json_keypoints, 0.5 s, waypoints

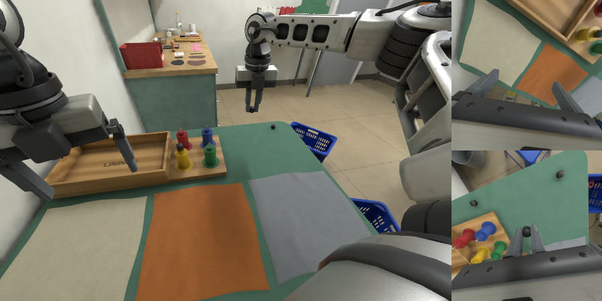R 515 -348 146, 1 0 -100, -42 -91 0, 17. L 370 70 195, 0 0 -100, 0 -100 0, 110. Base. Head -28 42. Camera 114 -39 410, 66 -35 -67, -47 -88 0
{"right": {"points": [514.1, -347.4, 265.8, 522.4, -331.1, 145.8, 507.1, -364.5, 145.8]}, "left": {"points": [369.7, 69.9, 315.1, 369.7, 4.8, 195.1, 370.0, 134.8, 195.0]}, "base": [0.0, 0.0, 0.000], "head": [-0.488, 0.734]}

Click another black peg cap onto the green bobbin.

{"right": {"points": [480.7, -212.4, 264.8, 485.3, -203.2, 144.8, 476.9, -221.5, 144.8]}, "left": {"points": [369.8, 69.8, 315.0, 369.8, 4.8, 195.1, 370.1, 134.8, 195.0]}, "head": [-0.485, 0.737]}
